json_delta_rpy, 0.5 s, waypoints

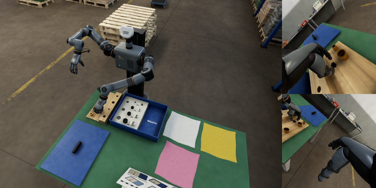R 429 -331 1060, 0 0 -100, 100 0 0, 96, tips 17 -13 122, 29 106 123, 6 107 125, -18 107 121. L 659 2 881, 0 0 -100, -99 15 0, 17, tips 17 -23 123, 26 -70 125, 6 -43 75, -13 -40 67. Base. Camera 1229 587 1985, -61 -23 -76, -38 92 3

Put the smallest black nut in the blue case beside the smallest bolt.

{"right": {"position": {"x": -0.2, "y": 0.2, "z": 0.1}}, "left": {"position": {"x": -0.1, "y": -0.5, "z": -13.0}, "rotation": {"roll": -0.2, "pitch": 0.4, "yaw": 0.0}, "grip": 0.18, "thumb": {"thumb_x": 0.1, "thumb_y": -0.2, "thumb_z": 0.0}, "index": {"index_x": -0.2, "index_y": 0.8, "index_z": 0.0}, "middle": {"middle_x": 0.0, "middle_y": -0.1, "middle_z": -0.3}, "ring": {"ring_x": -0.2, "ring_y": 0.0, "ring_z": -1.1}}, "base": {"forward": 0.2, "left": 0.0, "turn_left": 0.0}}
